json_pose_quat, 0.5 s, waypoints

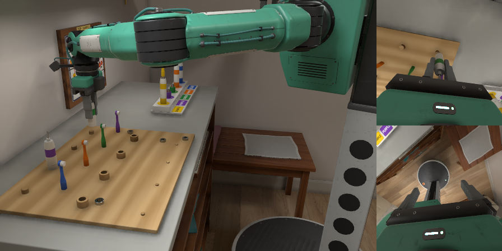R 302 -157 337, 0 0 -100, 0 -100 0, 110. L 597 503 79, 0 0 -100, 38 -92 0, 23. Base. Camera -154 1152 426, 49 -79 -38, -85 -53 2
{"right": {"position": [0.302, -0.157, 0.337], "rotation": [0.001, 1.000, 0.000, -0.001], "gripper": 0.110}, "left": {"position": [0.597, 0.503, 0.079], "rotation": [0.002, 0.981, 0.195, -0.001], "gripper": 0.023}, "base": [0.000, 0.000, 0.000]}

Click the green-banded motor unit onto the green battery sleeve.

{"right": {"position": [0.302, -0.157, 0.336], "rotation": [0.000, 1.000, 0.000, -0.001]}, "left": {"position": [0.622, 0.335, 0.131], "rotation": [0.001, 0.981, 0.195, -0.001], "gripper": 0.000}}
